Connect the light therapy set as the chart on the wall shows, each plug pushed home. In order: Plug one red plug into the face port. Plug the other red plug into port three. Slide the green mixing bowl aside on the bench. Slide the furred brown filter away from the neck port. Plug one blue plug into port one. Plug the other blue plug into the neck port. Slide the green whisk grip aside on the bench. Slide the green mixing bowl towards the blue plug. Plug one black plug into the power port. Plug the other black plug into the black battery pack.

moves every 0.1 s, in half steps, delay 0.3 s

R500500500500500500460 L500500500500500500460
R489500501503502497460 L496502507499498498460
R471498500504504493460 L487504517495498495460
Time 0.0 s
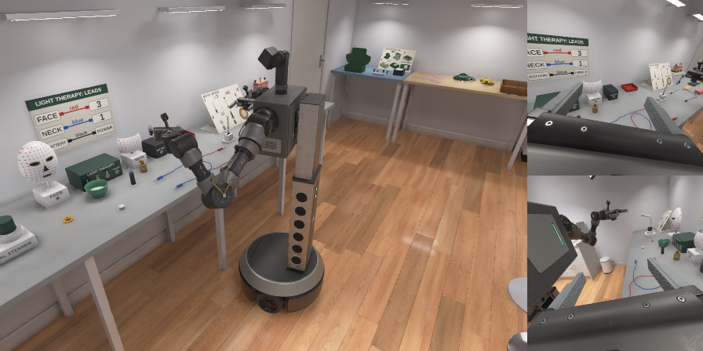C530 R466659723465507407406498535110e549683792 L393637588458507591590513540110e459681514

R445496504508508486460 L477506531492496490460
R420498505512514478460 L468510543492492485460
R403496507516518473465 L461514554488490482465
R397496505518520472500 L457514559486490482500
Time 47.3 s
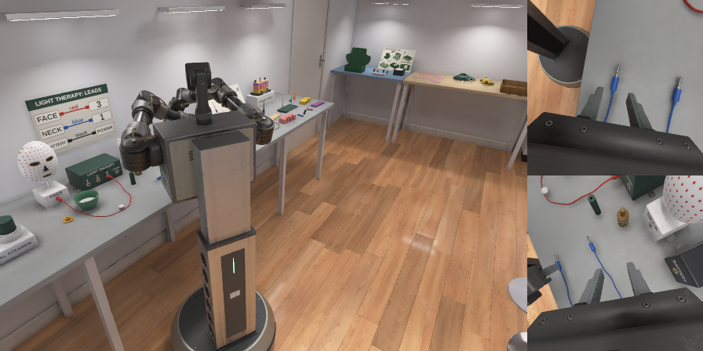C530 R365690666465588468433500574042e447613651 L395720617480594471417500556041e370618604

hold
R500500500
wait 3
R502500501
hold
hold
R500500500
hold
hold
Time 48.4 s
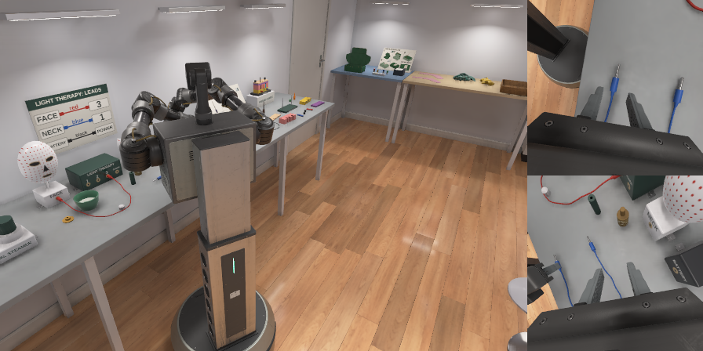C530 R366690666465588468433500574042e447613651 L395721617480594471418500557041e370619604

L499508496
R500500500 L498520491501502498500
L493536486
L492544485
L492540485502500501500
L494530490
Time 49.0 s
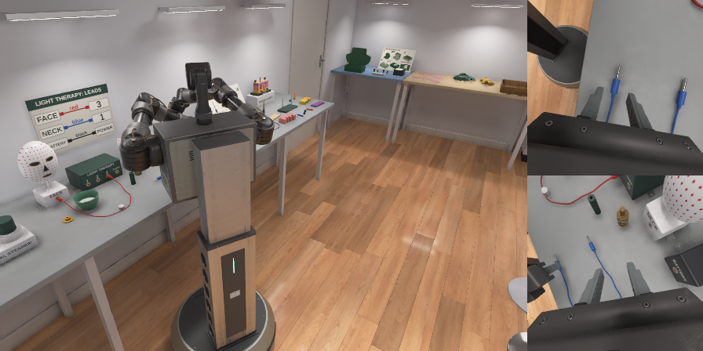C530 R366691666465588468433500574042e447613651 L394723616481594472418501557041e370620604

L497516495
hold
hold
hold
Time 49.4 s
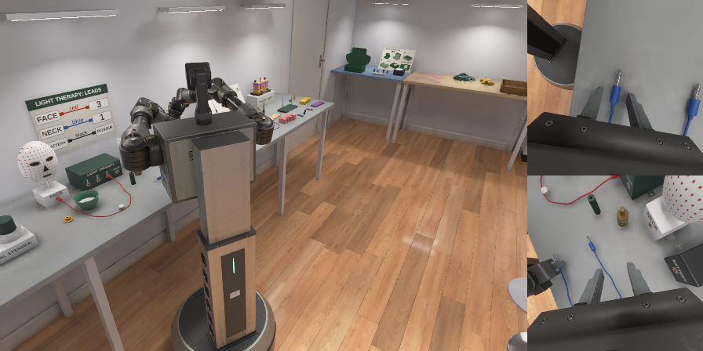C530 R366691666465588468433500574042e447613651 L393731613481594472418500557041e367626605

L500500500500500500460
L500500500500500500460
L500500500500500500460
L500500500500500500467
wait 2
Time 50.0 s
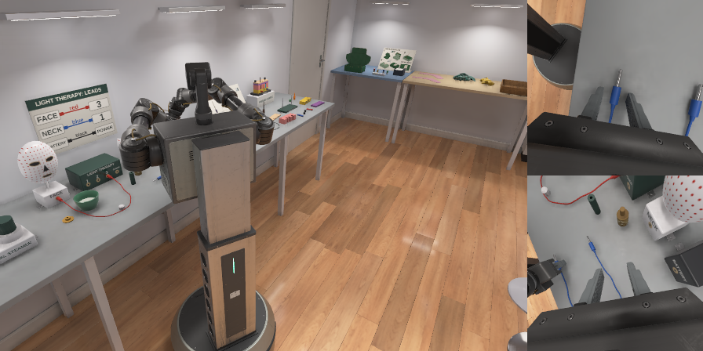C530 R366691666465588468433500574042e447613651 L393731613481594472418500557033e367626605

L500490500
L500474500
R500506492500498500500 L500450500500504500500
R500516477500494500500 L500426500500512500500
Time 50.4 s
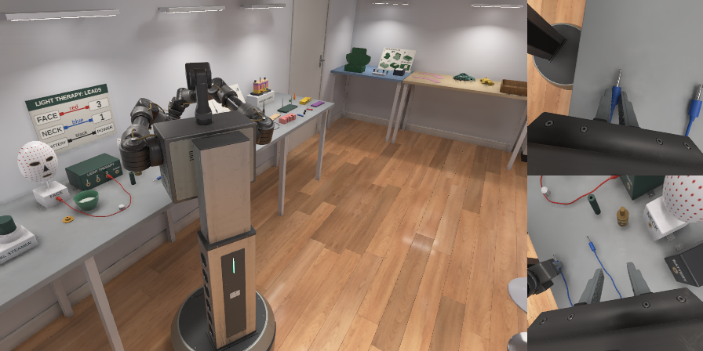C530 R366691666465588468433500574042e447613651 L393731613481594472418500557013e367626605

R501532457500490500500 L498408493500518500500e502418484
R503550436500484500500 L497404481498522499500
R505564421500480500500 L496410462498522499500
R502570416500478500500 L495426443498520501500
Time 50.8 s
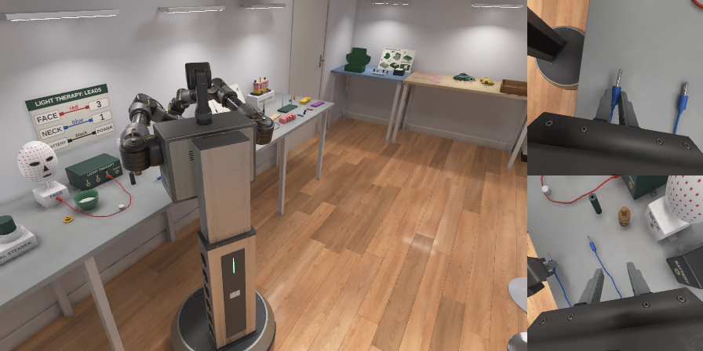C530 R366692664466588468431500573042e447613651 L393722613480594473420500560013e366619603

R496574422500478500500 L492444438499518502500e486442474
R489580433500480500500e469554485 L493462448498514501500e498444477
R487574447500484500500e469558485 L496478468498508499500e507458483
R489558466 L499490487
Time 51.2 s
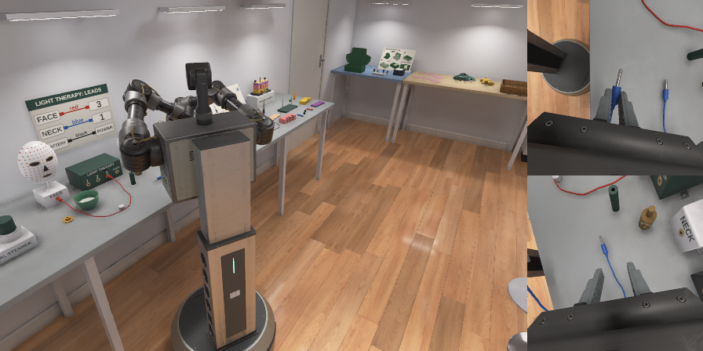C530 R366702652470588464424500565042e446617651 L392706608477594476429500570013e364603598

R492534485500498500500
R496516493 L500500500
hold
R500500500
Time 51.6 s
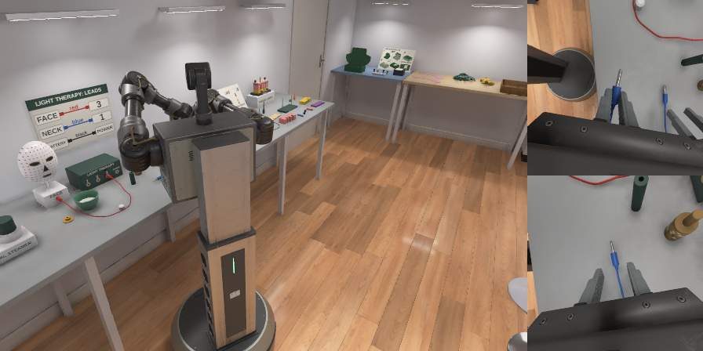C530 R364718639475588461416500554042e440628648 L391698599474594478435500576013e364595595

hold
hold
R499508498
R496520493500498500500
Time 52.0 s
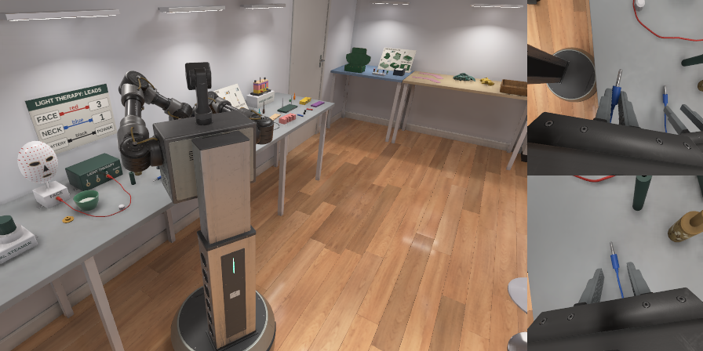C530 R363721638475588460416500554042e439629648 L391698599474594478435500576013e364595595

R493534486e487534494
R491542481e486542490
R491538481
R493528486
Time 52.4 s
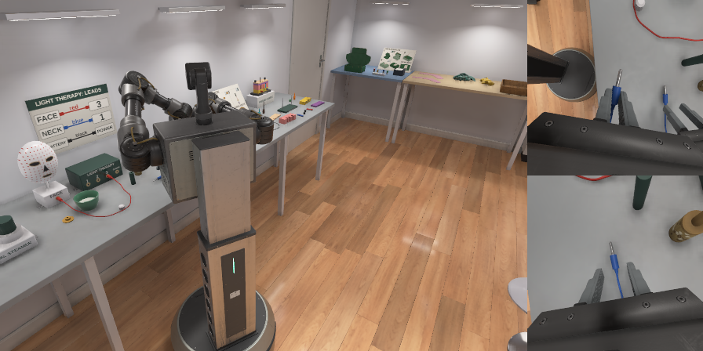C530 R363722637475588460416500554042e438631647 L391698599474594478435500576013e364595595

R495514495
hold
hold
hold
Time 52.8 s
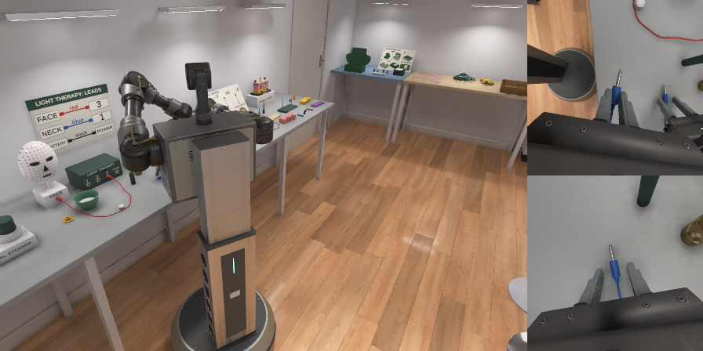C530 R361730634475588460416500554042e436638645 L391698599474594478435500576013e364595595

R500500500500500500460
R500500500500500500460
R501500498500500500460
R501498498500500500461
R500498500
hold
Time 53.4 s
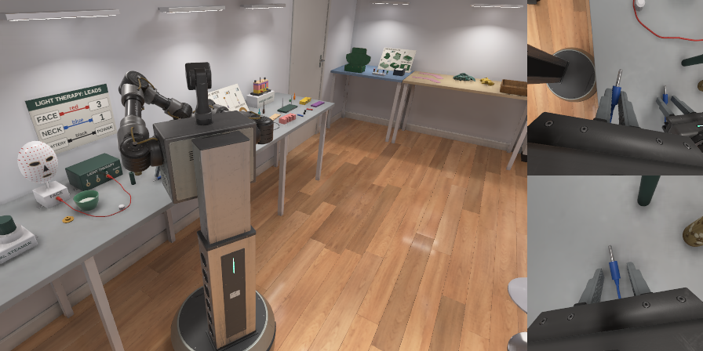C530 R361731634475588460416500554039e435638645 L391698599474594478435500576013e364595595

R500490500 L498496499500504500500
R502472501 L496488501501508498500
R503444505 L491480504501514498500
R508416510 L484472506503520497500
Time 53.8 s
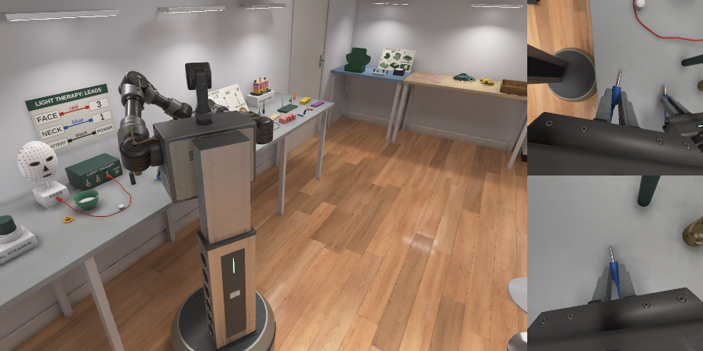C530 R361730634475588460416500554014e435638645 L391698599474594478435500576013e364595595

R510406515501508496500 L481468507503524497500
R510412515502520492500 L479462507503526497500
R508422515505530489500 L477460508503528497500
R508426517506534487500 L477458508503530497500
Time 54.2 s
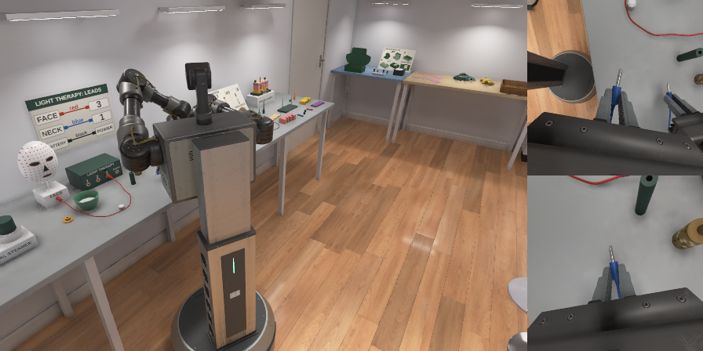C530 R361720635475588460416500554014e438630647 L389695600474595481443501582013e362591593

R508426517506536487500 L477458508503532497500
R510428515505538489500 L477458508503530497500
R512428516505538491500 L477460510503530497500
R516428519505536491500 L477460508502530499500e483464462
